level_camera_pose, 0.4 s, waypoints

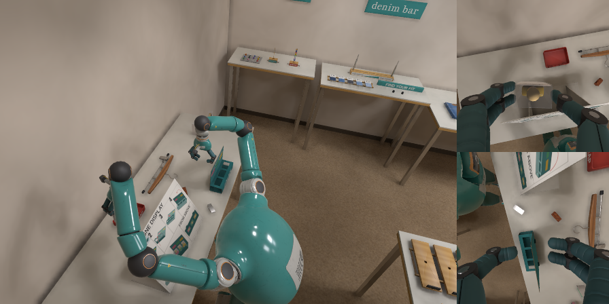R -74 996 1036, 1 100 0, -92 1 38, 42, tips 0 -30 129, 12 29 130, -12 29 131. L -383 915 685, -27 95 15, 49 0 87, 53, tips 0 36 145, 12 -35 147, -12 -34 147. Base. Camera 1307, 4 67 74, 100 -6 0
R481749509501600500408501538042t500500500i500500500m500500500 L404729421473595515549500587053t500500500i500500500m500500500 B500500500

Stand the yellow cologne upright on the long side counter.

R482749509501600501408501538042 L404728421473595515550500587038t500490498i500508499m500508499 B486450518
